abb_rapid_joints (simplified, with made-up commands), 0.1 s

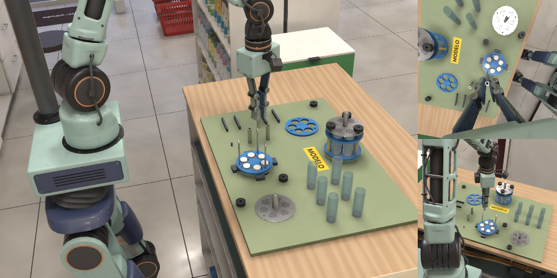R joints -24 20 -26 115 12 48 52, 456 14 170, 0 0 -100, -87 -49 0, 10. Torso joints 438. Base. Camera 148 -1032 832, 13 82 -56, 98 -20 -7
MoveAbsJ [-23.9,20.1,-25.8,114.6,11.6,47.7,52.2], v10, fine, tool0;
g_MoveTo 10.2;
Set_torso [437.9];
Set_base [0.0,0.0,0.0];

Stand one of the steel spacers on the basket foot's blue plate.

MoveAbsJ [-24.1,20.1,-25.7,114.8,11.6,47.4,52.5], v10, fine, tool0;
g_MoveTo 6.1;
Set_base [-0.1,0.1,0.0];
